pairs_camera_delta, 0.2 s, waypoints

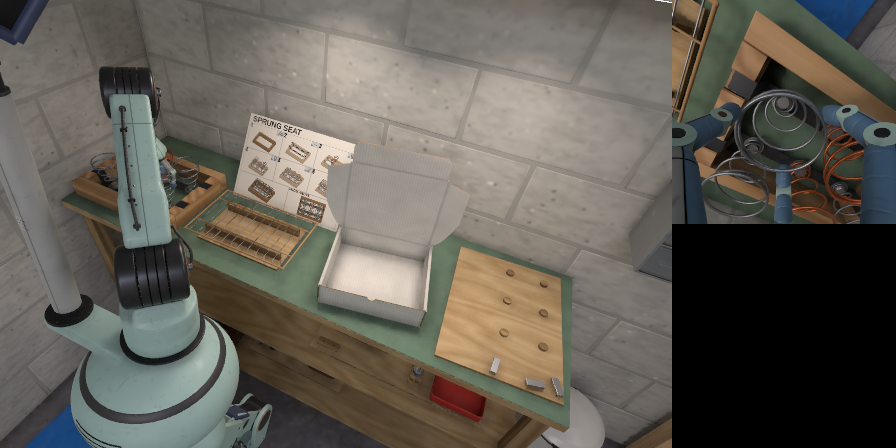R -577 -144 1291, -5 75 66, -92 -29 27, 87, tips 0 -56 147, 43 24 146, -43 24 147. Base. Camera 1715, 7 -74 -67

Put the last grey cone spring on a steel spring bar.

position x=+1 y=+3 z=+1 rotation rx=+0.4 ry=-0.3 rz=+0.4 grip=-14 thumb thumb_x=+0 thumb_y=+1 thumb_z=+0 index index_x=-1 index_y=+0 index_z=+0 middle middle_x=+1 middle_y=-1 middle_z=+0 | base forward=+0 left=+0 turn_left=+0.0
